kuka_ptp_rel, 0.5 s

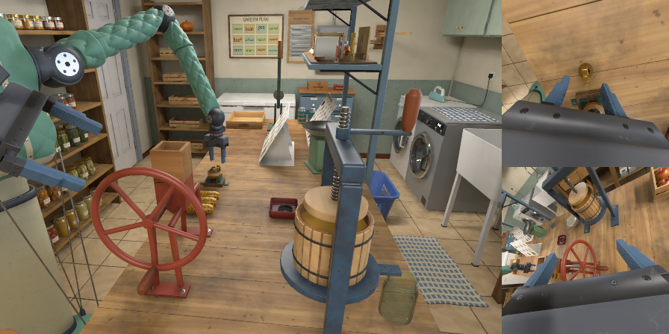R joints 77 54 -67 115 -93 50 32, 782 -113 486, 42 69 -59, 58 -70 -41, 110. L joints 10 112 -66 113 -87 32 98, 334 769 87, 0 0 -100, 100 2 0, 58. Torso joints 883. Base. Camera 1234 -358 650, -49 78 -39, 85 53 -1

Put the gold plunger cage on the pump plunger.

R: PTP_REL {A1 -0.03, A2 0.06, A3 0.01, A4 0.05, A5 0.01, A6 -0.04, A7 -0.01}
L: PTP_REL {A1 -2.55, A2 -6.75, A3 -0.06, A4 -4.43, A5 -6.20, A6 -1.62, A7 3.99}
